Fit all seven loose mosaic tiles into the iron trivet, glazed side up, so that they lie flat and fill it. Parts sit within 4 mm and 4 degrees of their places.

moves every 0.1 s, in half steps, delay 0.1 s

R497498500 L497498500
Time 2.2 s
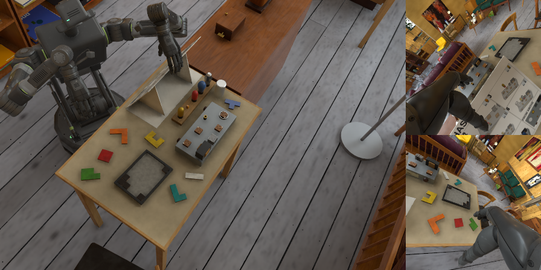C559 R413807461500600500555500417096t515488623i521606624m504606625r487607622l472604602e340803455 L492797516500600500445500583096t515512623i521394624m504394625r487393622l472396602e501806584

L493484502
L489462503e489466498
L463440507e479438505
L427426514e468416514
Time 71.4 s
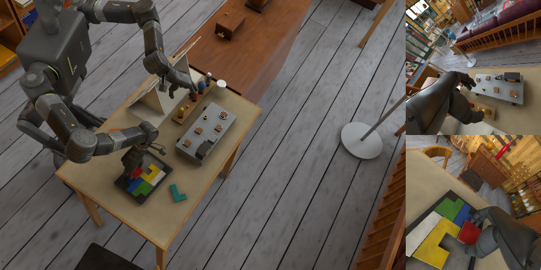C559 R464863412497600499441498419050t515513624i524578625m506578625r490542556l478542551e424778397 L510793469500600500401500485061t515491624i524415625m506415626r490459566l479461559e468755543

R499500501493502510500
R502502504492500514500
R503502506492500514500
hold
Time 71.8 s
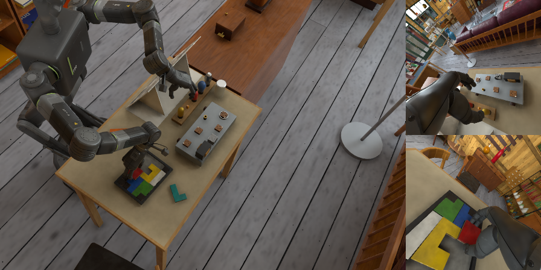C559 R464863412490599495441491420050t515513624i524578625m506578625r490542556l478542551e427779399 L510793469500600500401500485061t515491624i524415625m506415626r490459566l479461559e468755543

R500500503499500504500
R499498501
hold
hold
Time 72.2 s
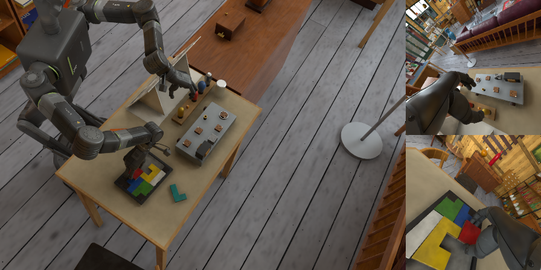C559 R464864412487599494441488420050t515513624i524578625m506578625r490542556l478542551e429779401 L510793469500600500401500485061t515491624i524415625m506415626r490459566l479461559e468755543

Rt500507500i499496500m500496499
Rt500499500i499500500m500499500
Ri500501500m500501500
Rt500499500i500502500m500502500
Rt500499500i501503500m500503500
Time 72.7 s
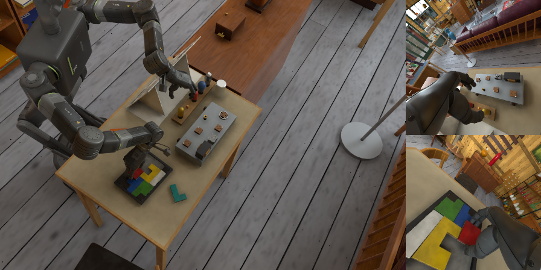C559 R464864412487599494441488420053t515511624i523579625m506579626r490542556l478542551e429779401 L510793469500600500401500485061t515491624i524415625m506415626r490459566l479461559e468755543

Rt500498500i500503500m500503500
Rt500497500i500505500m500504500
Rt500498500i500503500
Ri500502500m500502500r500499502l500499501
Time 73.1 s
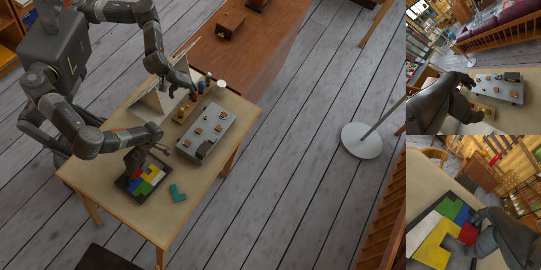C559 R464864412487599494441488420059t515509624i524583625m506583625r490542556l478542551e429779401 L510793469500600500401500485061t515491624i524415625m506415626r490459566l479461559e468755543

R503488500500496497500r500499504l501498503
R514470497503490494500t500501500l501498506
R539456484504476493500t500496500i500506500m500506500r500499506l500500504
R574454470507456493500t500490500i500511500m500511500l500500502
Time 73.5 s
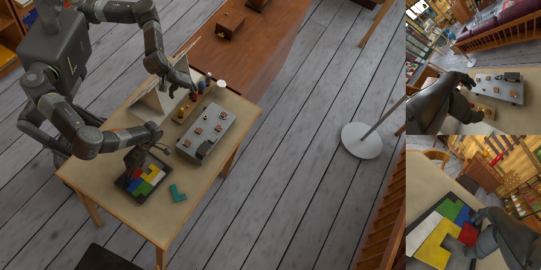C559 R465862412489599495444489418061t515508624i524584625m506584625r490541560l479540554e428778401 L510793469500600500401500485061t515491624i524415625m506415626r490459566l479461559e468755543

R604462458508438494500t500485500i500515500m500515500r500499504l500500502
R623474450510426493500t500486499i500513500m500514500r500500502
R627488448507422493500r500500502l500500502
R625498447504422490500e507502507
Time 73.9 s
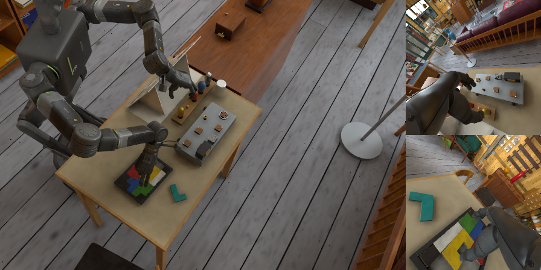C559 R480855406494600497470495405088t515495625i524599625m506598626r490540565l478540558e428773401 L510793469500600500401500485061t515491624i524415625m506415626r490459566l479461559e468755543

R614510453502430491500i500501500e513510512
R600518459501440493500l501499501
R574528470501454496500
R546530483500472497500
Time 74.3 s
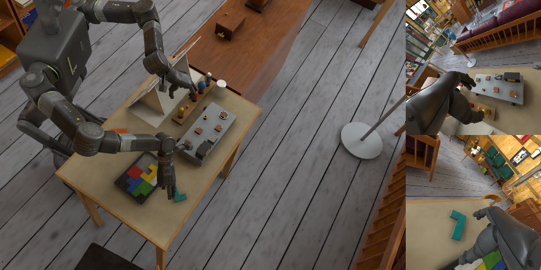C559 R506857395499600499522499402096t515490623i524604625m506604626r490540566l479539559e430775403 L510793469500600500401500485061t515491624i524415625m506415626r490459566l479461559e468755543

R524526492500484497500
hold
hold
hold
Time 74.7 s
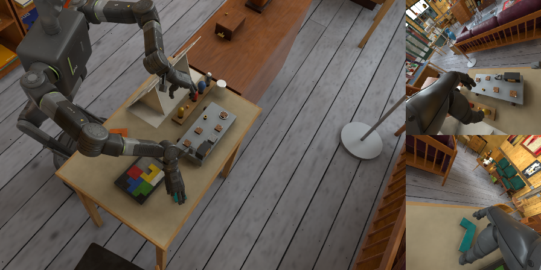C559 R512862392500600499536500407096t515490623i524604625m506604626r490540566l479539560e432779405 L510793469500600500401500485061t515491624i524415625m506415626r490459566l479461559e468755543

R496508502t500504501i500498501m500498500
R496518502500502500500i500496500m500496500
R496526502t500505501i499500500m499500500
R500524503t500509501i500499500m500498500r500500498l500501499
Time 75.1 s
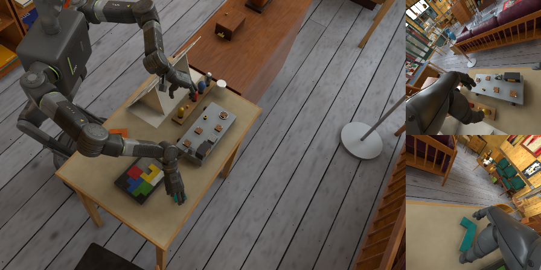C559 R512864392500600499535499406094t515493624i524601626m506602626r490540566l479539560e432780405 L510793469500600500401500485061t515491624i524415625m506415626r490459566l479461559e468755543

R500516503t500504500i500495500m500496500r499500500l500501500
Rt500503500i500489500m500490500
Rt500499500i500499500m500499500r500500501
Rt500506500i500501500m500499500r500500499l500500499
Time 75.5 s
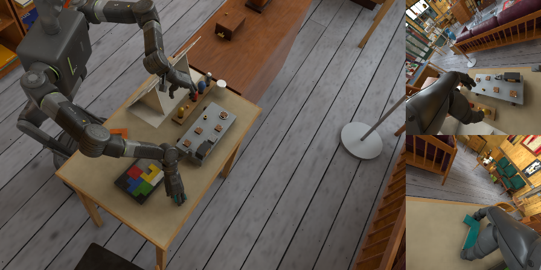C559 R512867392500600499535499406082t515499625i523595626m506598625r490540566l479540559e433783406 L510793469500600500401500485061t515491624i524415625m506415626r490459566l479461559e468755543

Rt501512501i500499501m500498500r500500497l500500497
Rt501514501i500495501m500495500r500500497l501500497
Ri500493501m500493500r500500497
Rt500511500r500500497l501501498
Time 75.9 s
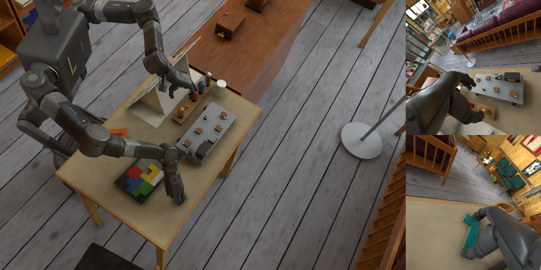C559 R512867392500600499535499406079t515503625i524597626m506597625r490540564l479540557e433783406 L510793469500600500401500485061t515491624i524415625m506415626r490459566l479461559e468755543

Rl500500498
Rr500500497l500500498
Rl500500498
R496488504500506500500r500501497l500501498
R492470509500514500500
R487454518500532500500r500501498l500501498
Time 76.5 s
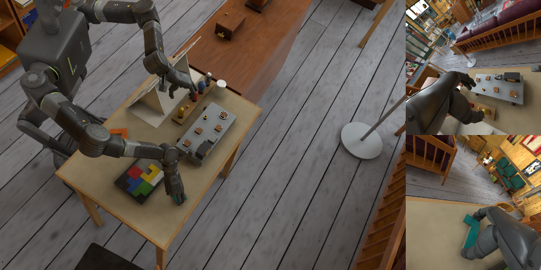C559 R512867392500600499535499406078t515502625i524596626m506596625r490540559l478540554e433782406 L510793469500600500401500485061t515491624i524415625m506415626r490459566l479461559e468755543

R477448528500556500500
R470454538500578500500
R466460542500592500500m500495500r500501499
R464472545500598500500
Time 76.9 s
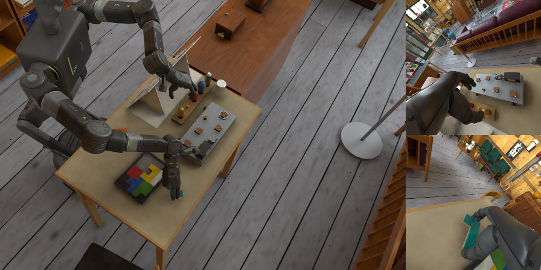C559 R508859396501600500502500400078t515502625i524596626m506596625r490541557l478541551e435779409 L510793469500600500401500485061t515491624i524415625m506415626r490459566l479461559e468755543

R464480545500598500500
R464486545500598500500r500502499
R462488547501598501500
R461492545501596501500
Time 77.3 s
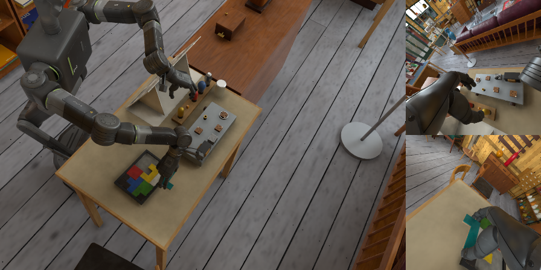C559 R502855404501600499441500419078t515502625i524596626m506596625r490542556l478542551e442782419 L510793469500600500401500485061t515491624i524415625m506415626r490459566l479461559e468755543

R461496545501598501500
R462500544501598501500
R462504544501596501500
R462506544500596500500
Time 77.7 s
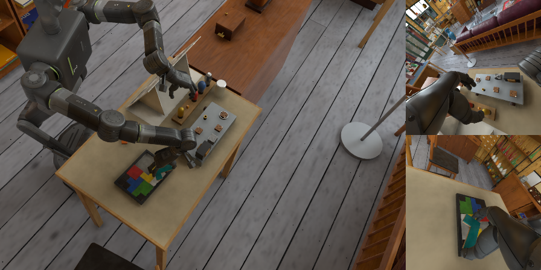C559 R495854413501600500404500471078t515502625i524596626m506596625r490543556l478542551e445787425 L510793469500600500401500485061t515491624i524415625m506415626r490459566l479461559e468755543

R463510543500594500500
R466512540501584501500
R469518534501572501500
R476520526500556500500
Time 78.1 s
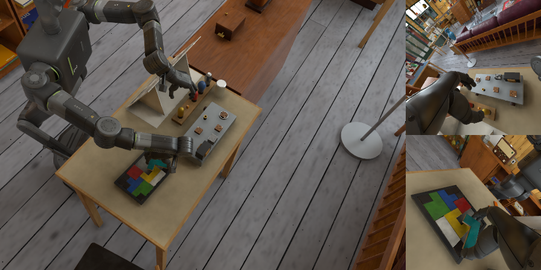C559 R489856421500600499405500531078t515502625i524596626m506596625r490543556l478542551e441790418 L510793469500600500401500485061t515491624i524415625m506415626r490459566l479461559e468755543

R484526518501540499500
R491522513501524499500
hold
hold
